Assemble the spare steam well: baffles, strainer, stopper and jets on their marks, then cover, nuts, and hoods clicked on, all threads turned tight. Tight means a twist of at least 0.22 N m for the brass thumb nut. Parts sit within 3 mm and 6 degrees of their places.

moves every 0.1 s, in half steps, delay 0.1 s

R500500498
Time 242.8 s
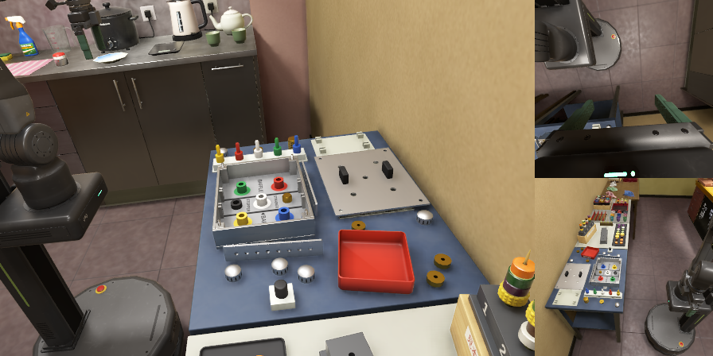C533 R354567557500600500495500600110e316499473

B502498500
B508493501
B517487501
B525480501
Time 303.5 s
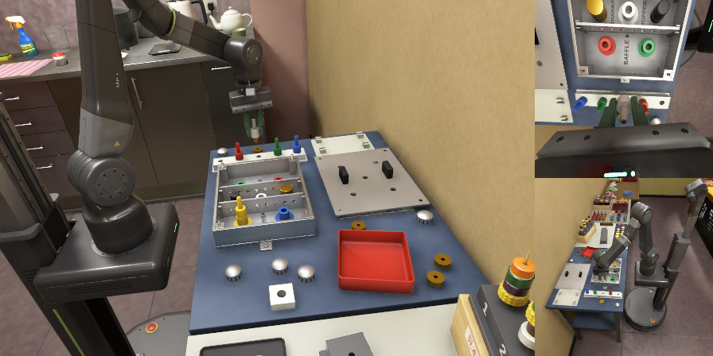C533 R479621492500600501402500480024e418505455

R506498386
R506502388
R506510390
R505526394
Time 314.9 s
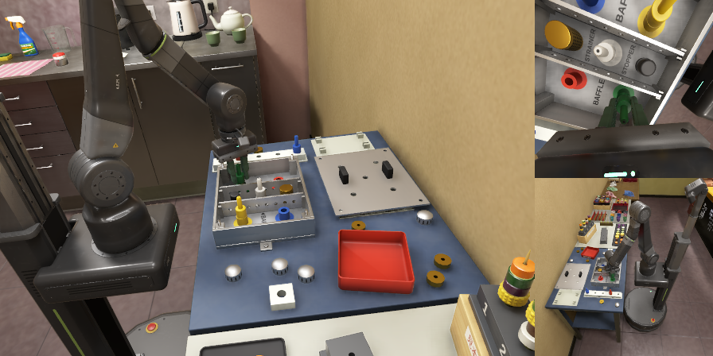C533 R467643468500600500413500451024e421505452

R498512500
hold
hold
R500502498500500500510
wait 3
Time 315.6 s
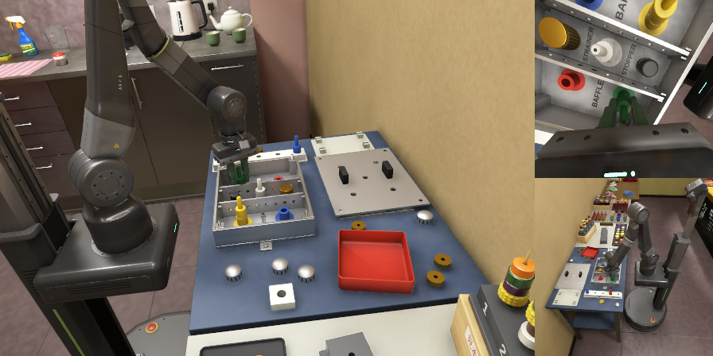C533 R467644468500600500413500451024e423506454

hold
hold
R498490498
R498472500
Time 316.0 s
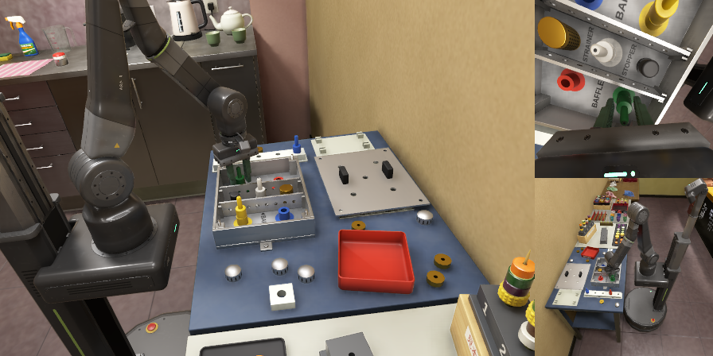C533 R467645468500600500413500451034e424506454

R499448508
R497424520
R494422542500504500508
R492438570500506500500
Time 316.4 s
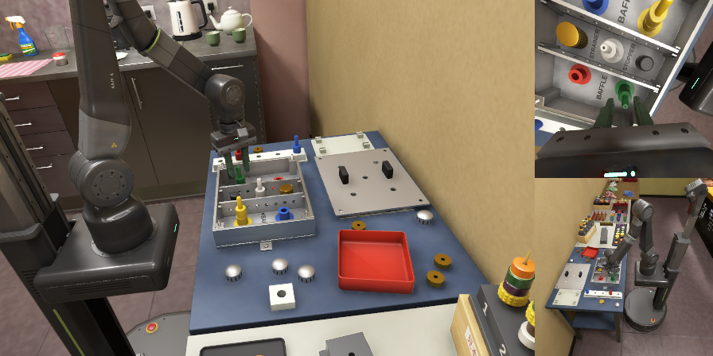C533 R467635470500600500413500451034e415502448

R491462592500506500500
R489484604500508500500
R489498604502508500500
R490506602502508502500
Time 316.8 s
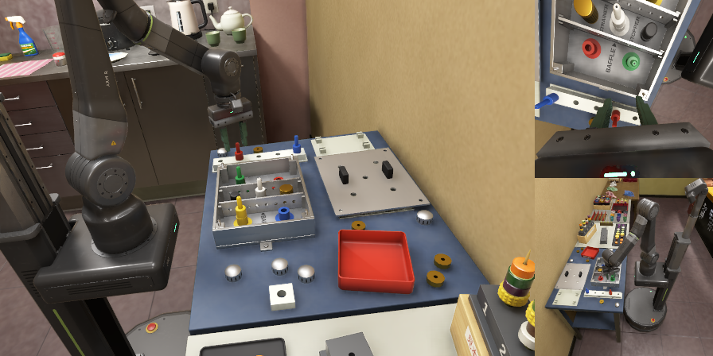C533 R465625488501600499410500456042e411502450

R490514583502506502500
R492520555500504500500
R496518528
R499510510
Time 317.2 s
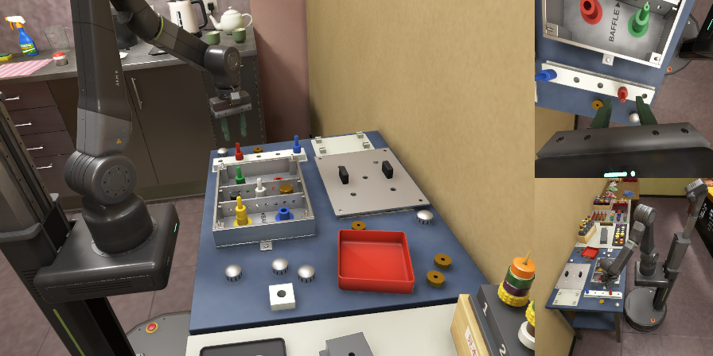C533 R463628506500600499408500460042e414505461

R500504500
R501502496502500500500
hold
hold
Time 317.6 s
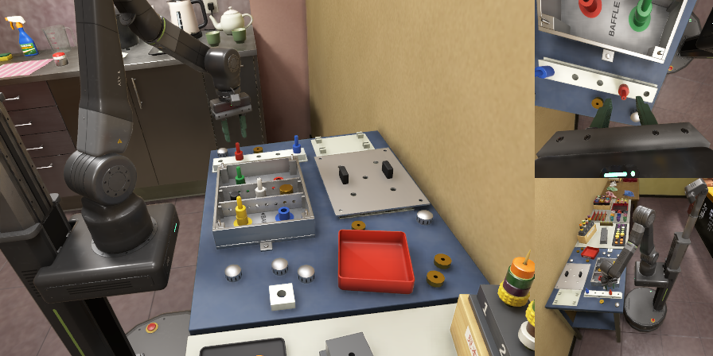C533 R463630508500600500408500460042e415506463

hold
R500518498
R500538498
R500556498
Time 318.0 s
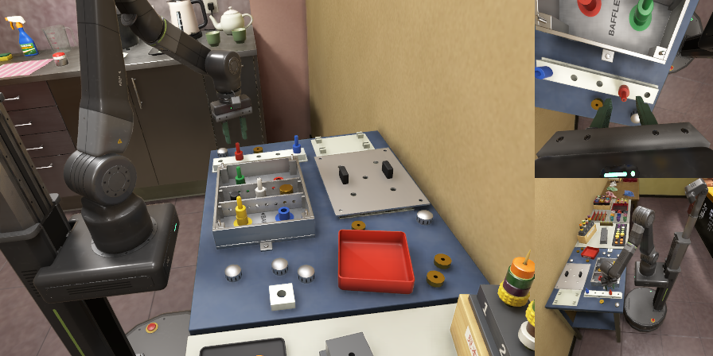C533 R463632507500600500408500460042e415506464

R499562496
R499552496
R500536498500500500460
R500520498500500500460
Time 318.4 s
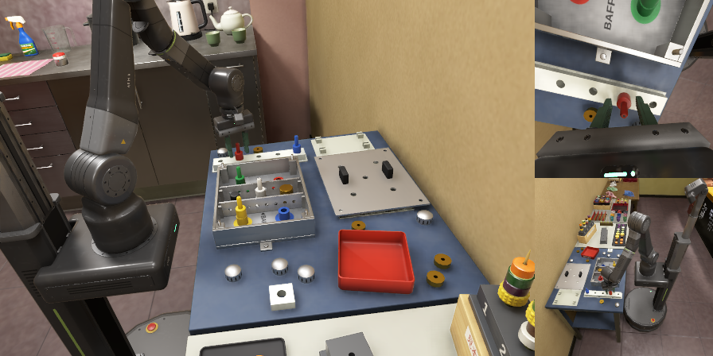C533 R463644507500600500408500460042e420511471

R498508498500500500460
R498500498502500500472
hold
hold
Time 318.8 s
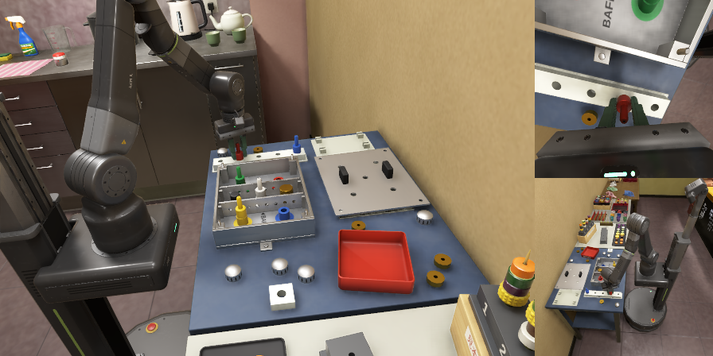C533 R463646507500600500408500460024e422512473

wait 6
R500502498
hold
hold
R500482498
R500458498
R501426494
R508408487
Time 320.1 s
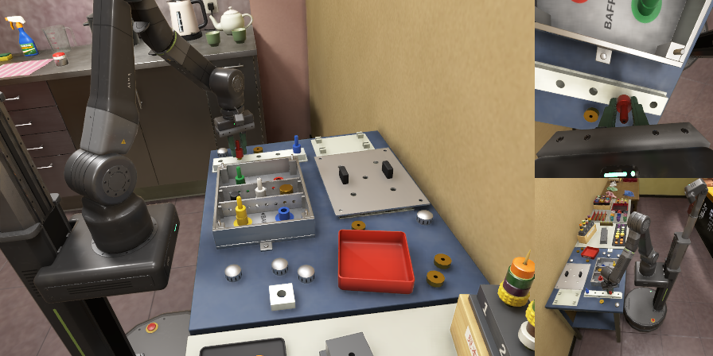C533 R463642507500600500408500460024e420510471

R527416463
R549440440
R563468424
R569488415
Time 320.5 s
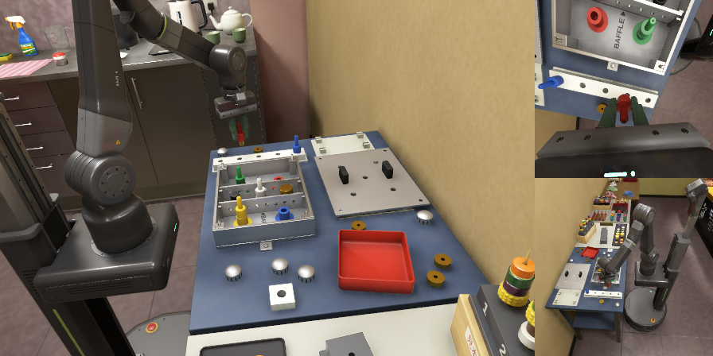C533 R469625500500600501408500460024e415505458

R569498411498500498500
R569502413
R567512415
R562522422
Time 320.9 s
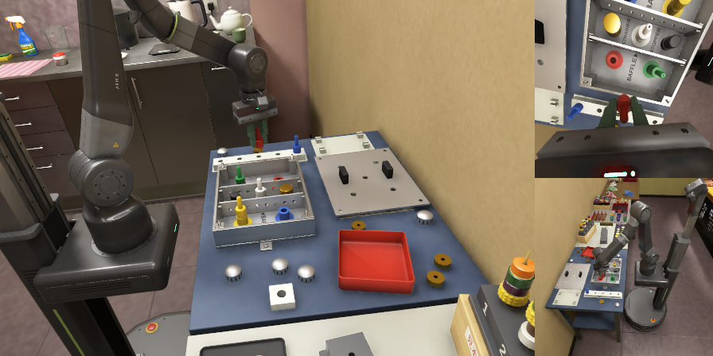C533 R482624484500600501408500460024e421505452

R542532445
R522536473
R505524491
R500510498
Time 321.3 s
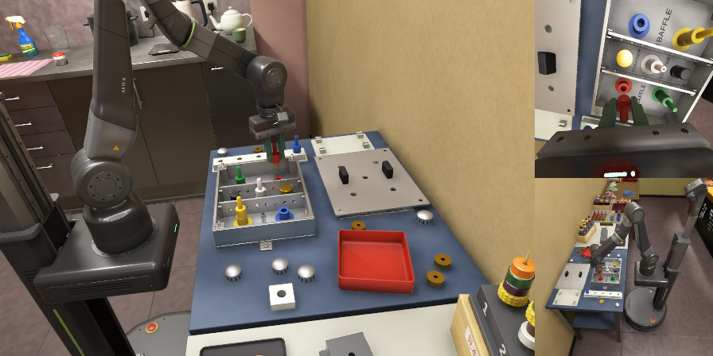C533 R494630470500600500408500460024e430507451

R498502498
R498502498
hold
hold
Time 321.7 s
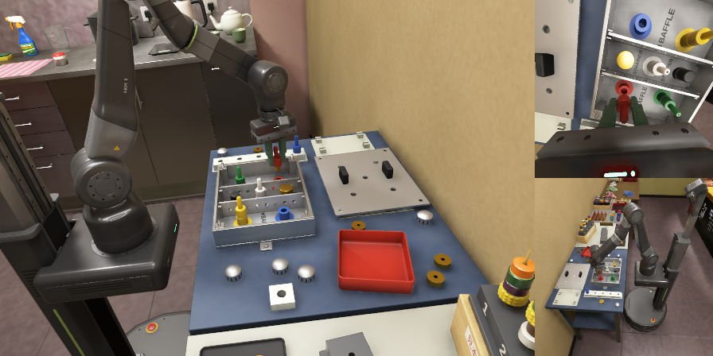C533 R494632470500600500408500460024e431508452

R498498500
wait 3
R498514498
R498528498
R500536500
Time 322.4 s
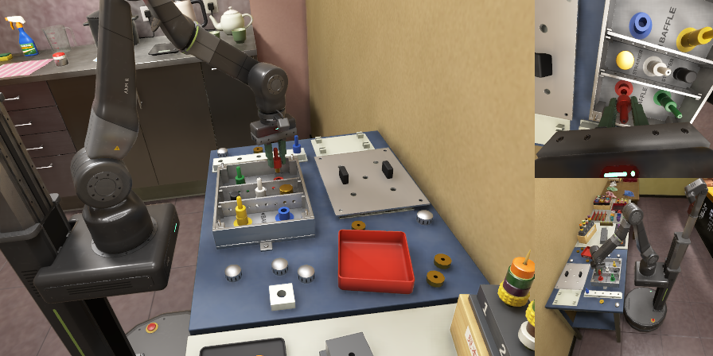C533 R494634470500600500408500460024e431508452

R498534500
R498530498
R498526498
R498524498
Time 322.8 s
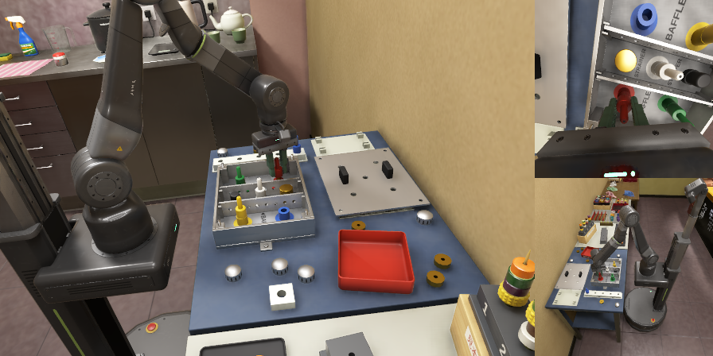C533 R494641470500600500408500460024e436511455

R498520500
R498510500
hold
hold
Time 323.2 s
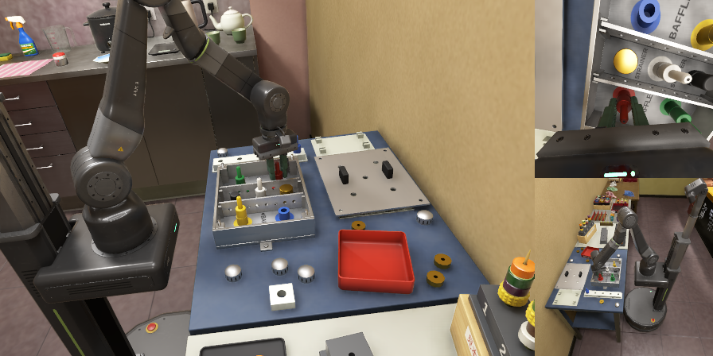C533 R494644470500600500408500460024e439512457

R498504500500500500510
hold
hold
hold
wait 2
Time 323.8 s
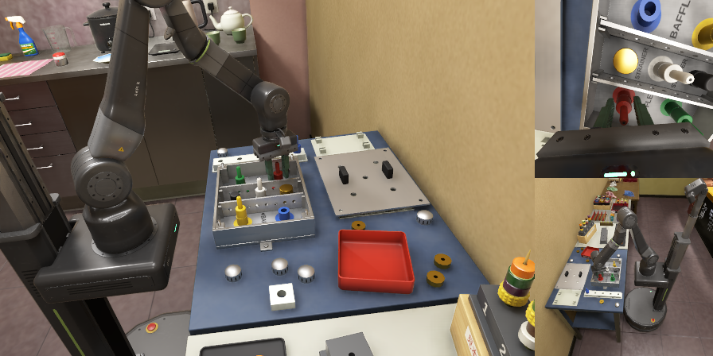C533 R494645470500600500408500460034e439513457

R498488498
R500472498
R500448502500502500500
R501422508
R509414525500508500508
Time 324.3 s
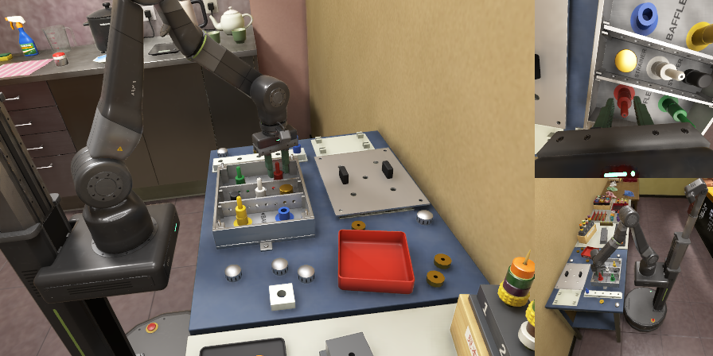C533 R494639470500600500408500461034e435510455

R519424551500514500500
R528448575500520500500
R532474589500526500500
R535492596500528500500
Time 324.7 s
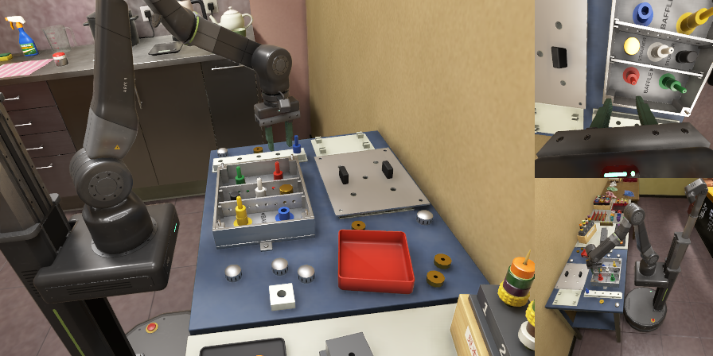C533 R497624478500600500405500467042e430508455

R537500596502528500500
R533506592502526500500
R530516585500524500500
R523526566500518500500
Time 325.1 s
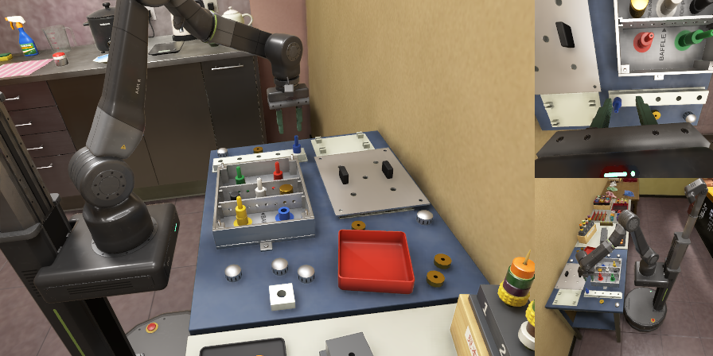C533 R506623501500600500401500490042e436514465

R513532536502510498500
R504524513502504498500
R500512500
R498504498
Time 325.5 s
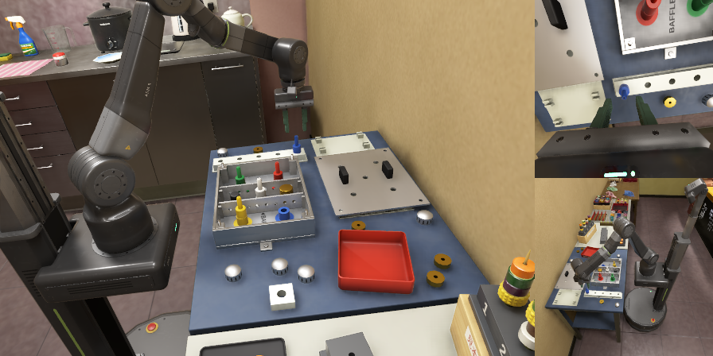C533 R509629511500600500400500499042e441520473

hold
hold
hold
R498498498
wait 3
R496516497
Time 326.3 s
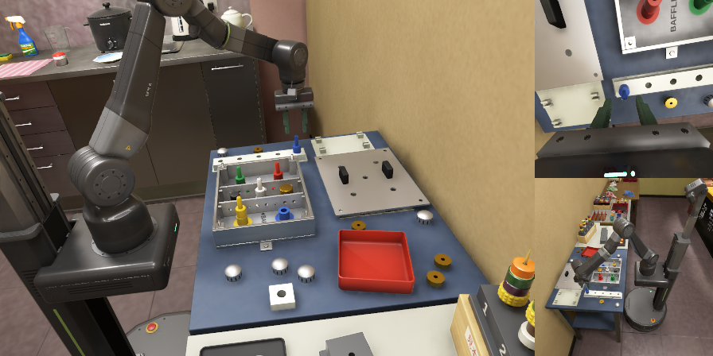C533 R509630511500600500400500499042e442520473

R496536497
R498554498
R498560498
R498552498
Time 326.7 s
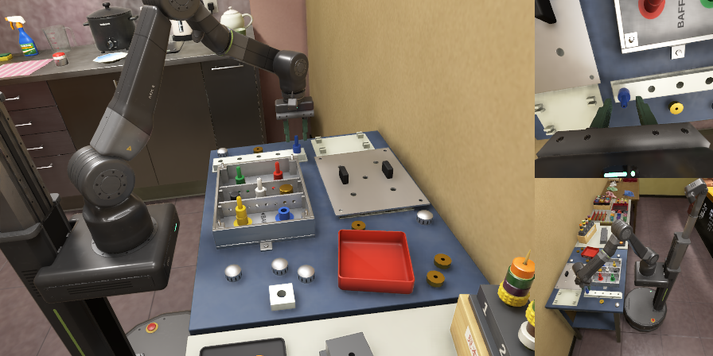C533 R509639511500600500400500499042e444523475

R498536498500500500460
R498518498500500500460
R498506498500500500460
hold
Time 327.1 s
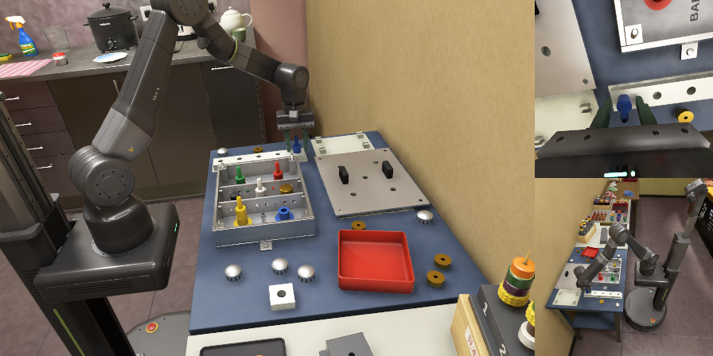C533 R509646511500600500400500499042e447526478

hold
R498498498500500500475
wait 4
R498480498
R498456498
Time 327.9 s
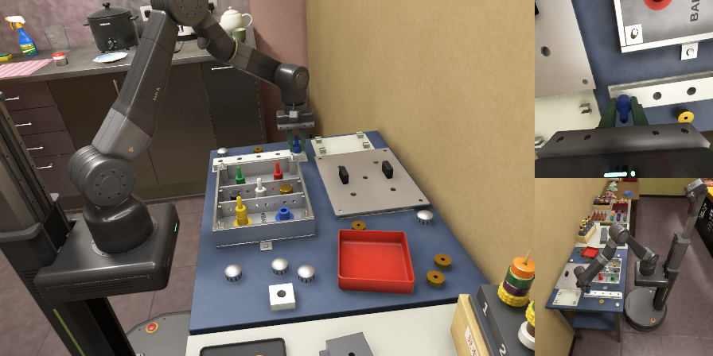C533 R509646511500600499400500499024e448527478

R497426495
R496410487
R493410463
R489424436
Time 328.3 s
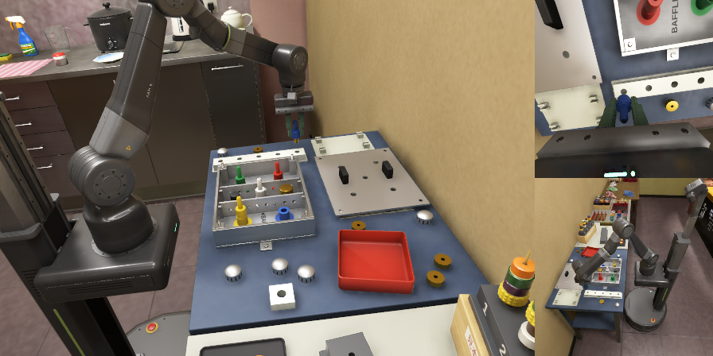C533 R509630509500600500400500499024e442521473

R484446413
R482470398
R481488392
R479494392500500500500
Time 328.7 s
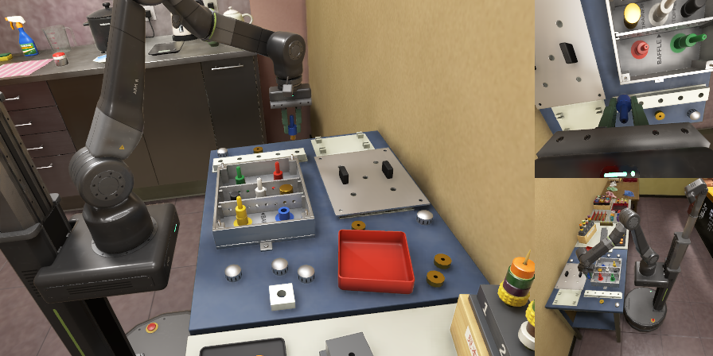C533 R506620490500600500400500499024e435512461

R479496392
R481498392
R481500392
R481500392
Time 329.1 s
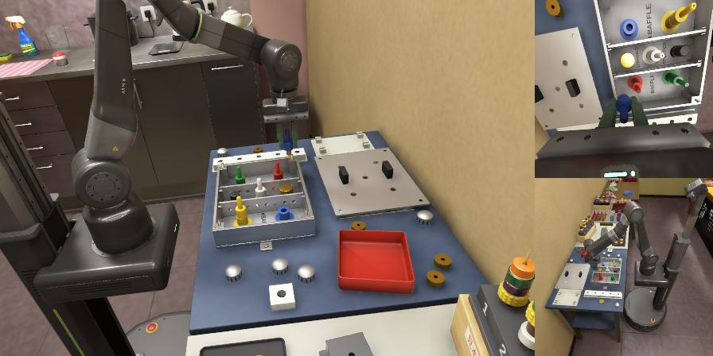C533 R502620467500600500400500499024e430507450

R481502394
R480510396
R482526402
R484542415
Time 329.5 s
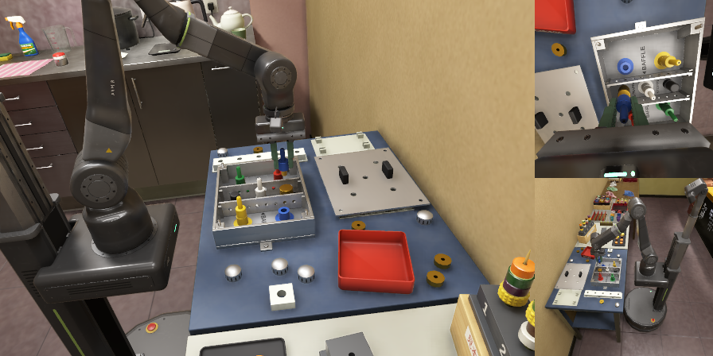C533 R498622444500600500400500499024e427505441

R489546446
R495542477
R499526494
hold
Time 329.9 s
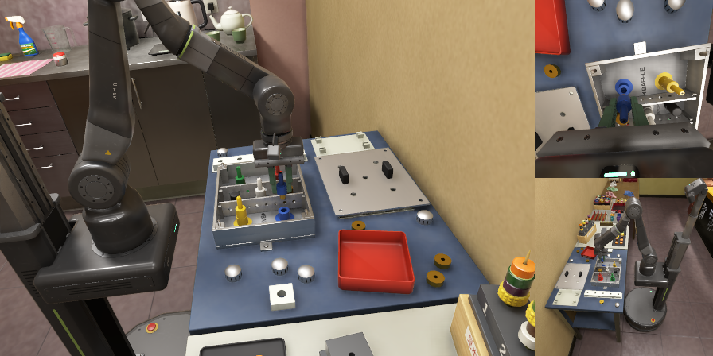C533 R496631435500600500400500499024e431506438

hold
R498498502
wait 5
R498500502
hold
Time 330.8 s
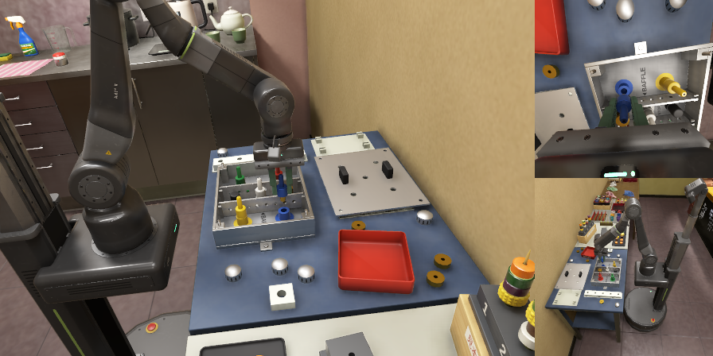C533 R496632435500600500400500499024e432506438

hold
hold
R498514500
R498528500
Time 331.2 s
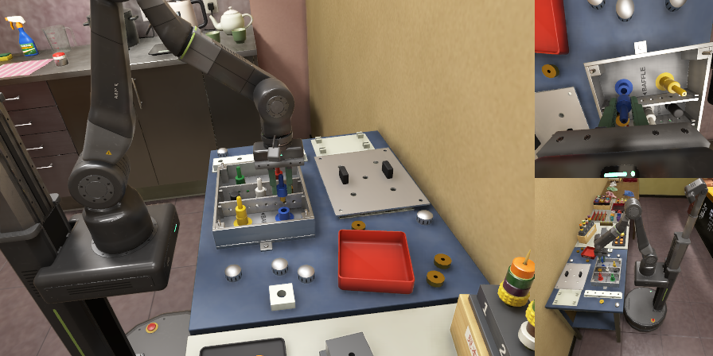C533 R496632435500600500400500499024e433506438

R498536500
R498534500
R498530500
R498526500
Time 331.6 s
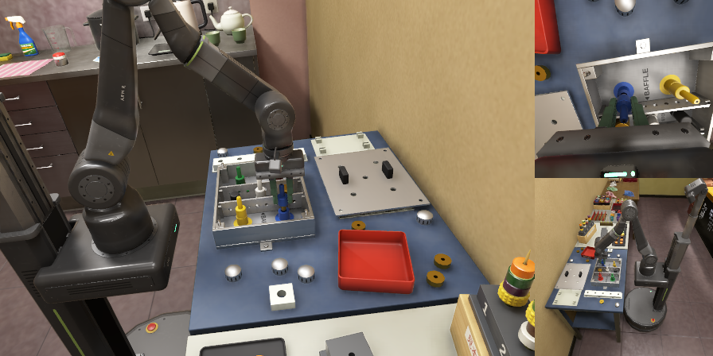C533 R496640435500600500400500499024e438509439

R498522500
R498520500
R498512500
hold
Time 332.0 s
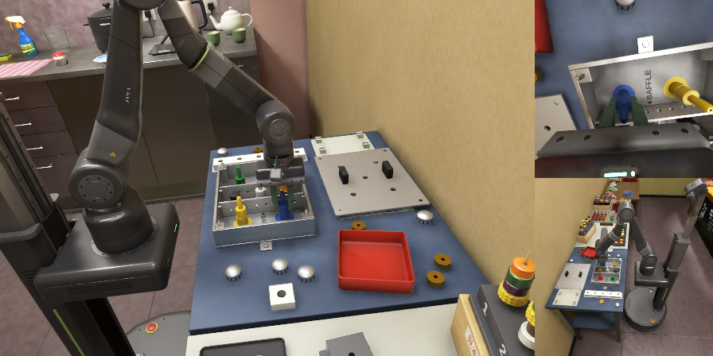C533 R496644435500600500400500499024e442511440

hold
R498504500500500500510
hold
hold
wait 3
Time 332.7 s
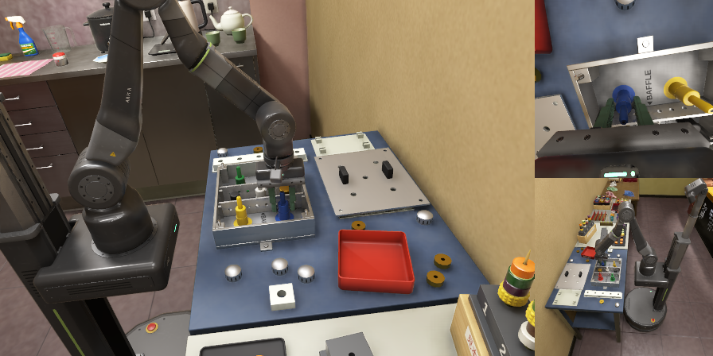C533 R496645435500600500400500499034e443511440

R498486500
R498468500
R502444502
R509420507
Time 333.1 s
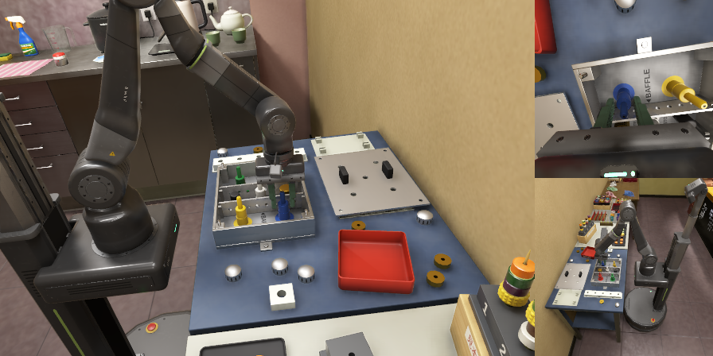C533 R496641435500600500400500499034e440510440

R527414522
R549428539500498500500
R569452556500496500500
R580474566500496500500
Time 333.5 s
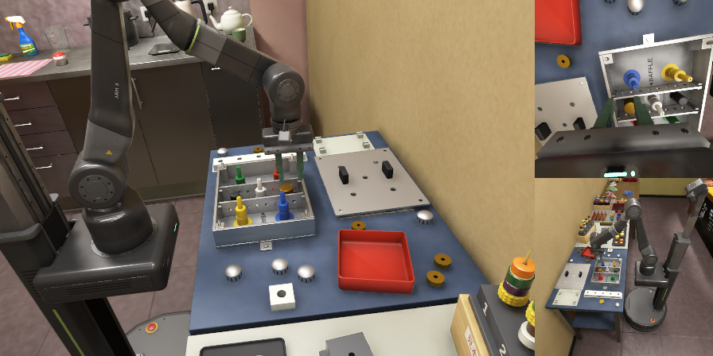C533 R502626440500600500400500498034e433507440

R583490568500496500500
R583498566500496500500
R582504566502494498500
R582512566
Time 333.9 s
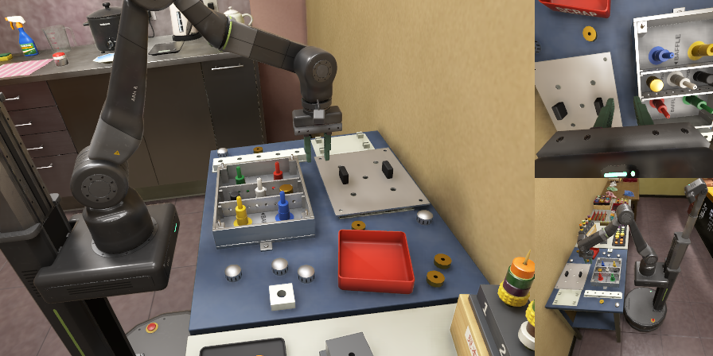C533 R522622456500600499400499495034e444513447

R574530561500496498500
R562554549500496500500
R542562534
R520554517
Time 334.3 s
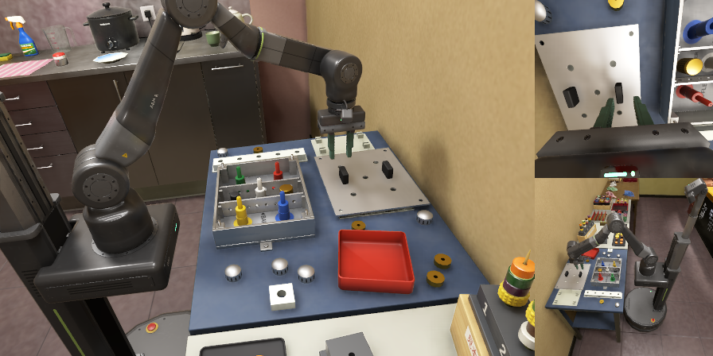C533 R538631468499600500400499492034e458523455

R503536505
R498516498
R498504498
R498500498
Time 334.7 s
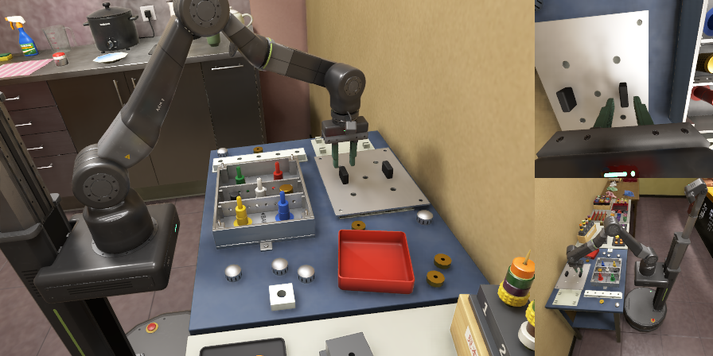C533 R539638470500600500400500492034e463528457

hold
R498500498
hold
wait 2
R498508498
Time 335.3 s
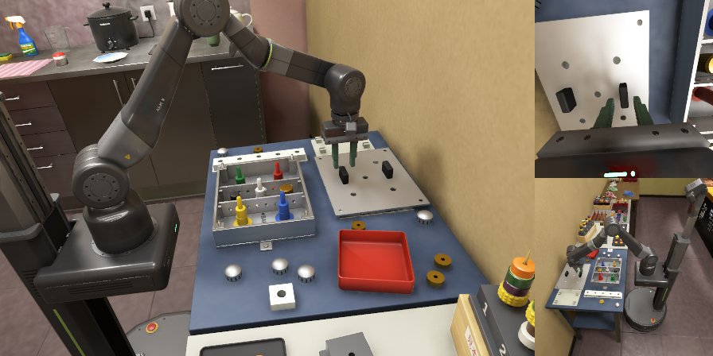C533 R539638469500600500400500492034e463528457

R498520498
R498532498
R496536499
R496532499
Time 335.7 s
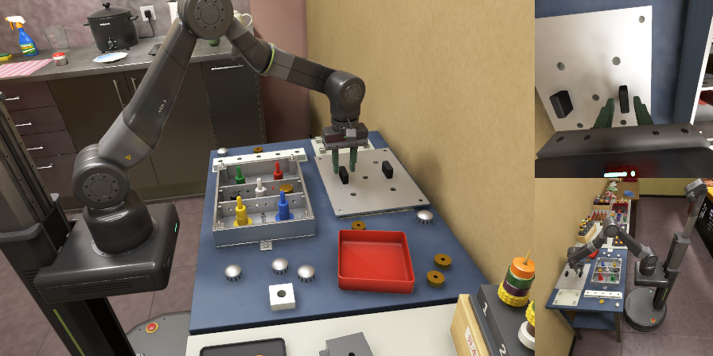C533 R539643469500600500400500492034e464530458

R498522500500500500466
R498512498
hold
R498500498
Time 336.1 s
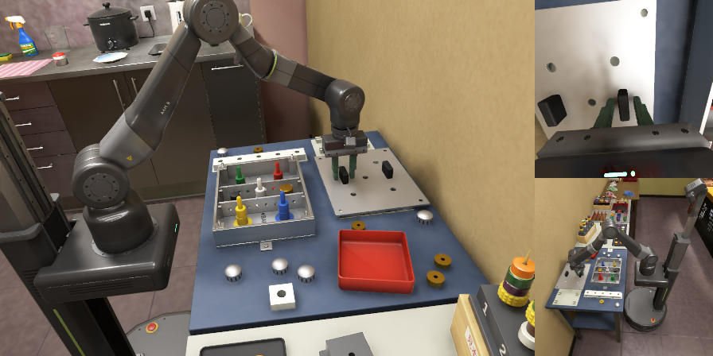C533 R539648469500600500400500492034e467532459

hold
hold
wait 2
R498480500
R498456500
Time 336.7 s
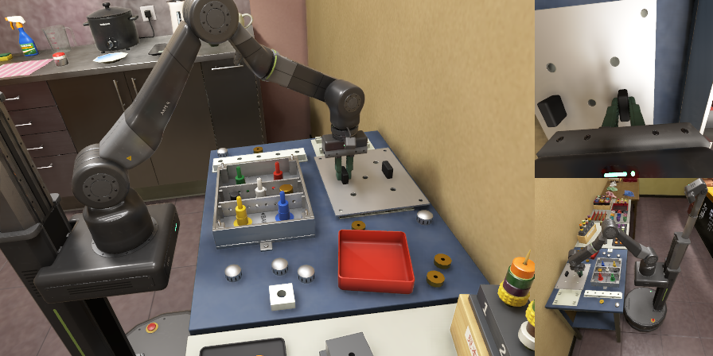C533 R539648469500600500400500492016e467533458

R494424499
R482402495
R455406488
R426428479
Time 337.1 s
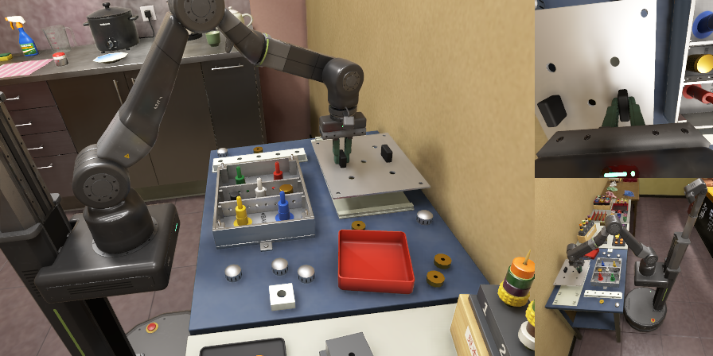C533 R536632469499600500400499492016e460526456

R405460474500500498500
R397484471
R393496471
R393496473
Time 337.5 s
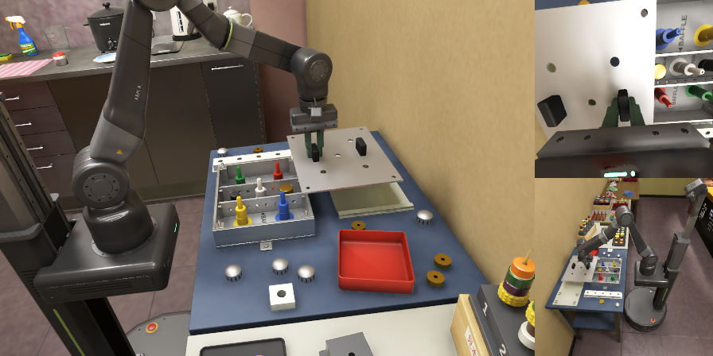C533 R516625463500600500400500492016e444514451

R391496472
R391496470
R393496471
R393496473
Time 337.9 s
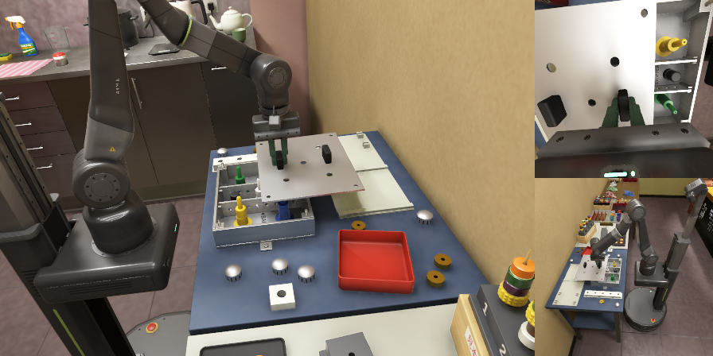C533 R493625457500600500400500492016e427505445

R395496473
R399496473
R420496479
R446498484
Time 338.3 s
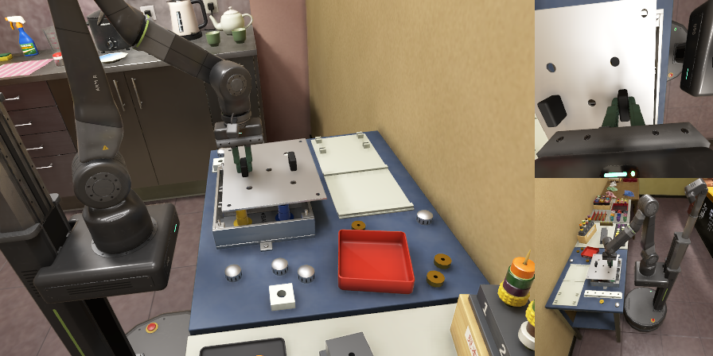C533 R471625452500600500400500492016e410500439

R475500492
hold
R502498502500502498500
hold
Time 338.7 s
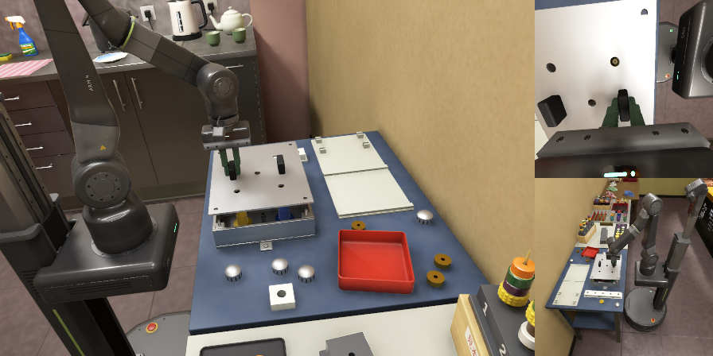C533 R466625450499600500400499492016e404499436

hold
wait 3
R502498498
hold
hold
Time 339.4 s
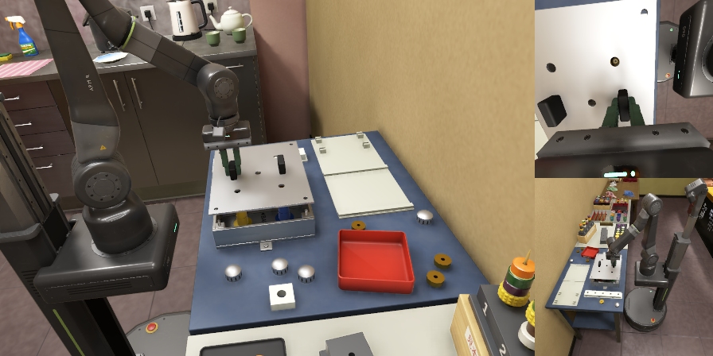C533 R466625450500600500400500492016e405500436

hold
R498506500
R498514500
R500516498
R500512498
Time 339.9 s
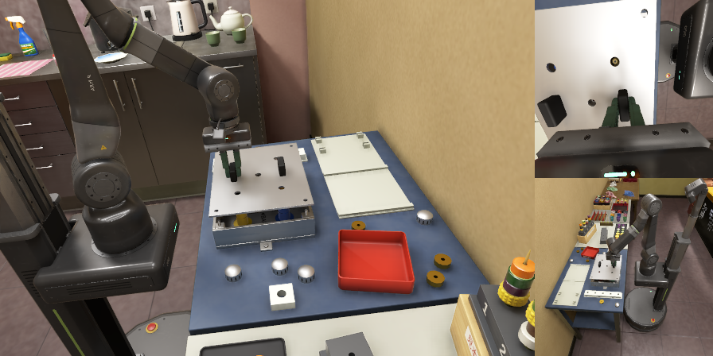C533 R466627450500600500400500492016e406500437

R498512500
R500510500
R500506500
hold
